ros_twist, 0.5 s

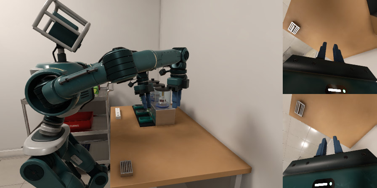R 538 -206 283, 0 0 -100, 69 72 0, 22. L 448 -10 215, 16 -22 -96, 79 61 -1, 22. Base. Camera 284 -850 504, 15 96 -25, 99 -15 0

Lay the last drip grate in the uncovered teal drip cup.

right_twist: {linear: {x: 0.000, y: 0.000, z: 0.000}, angular: {x: 0.00, y: 0.00, z: 0.00}}
right_gripper: {position: 0.022}
left_twist: {linear: {x: -0.121, y: -0.189, z: -0.089}, angular: {x: -0.19, y: -0.10, z: -0.64}}
left_gripper: {position: 0.022}
cmd_vel: {linear: {x: 0.000, y: 0.000}, angular: {z: 0.000}}
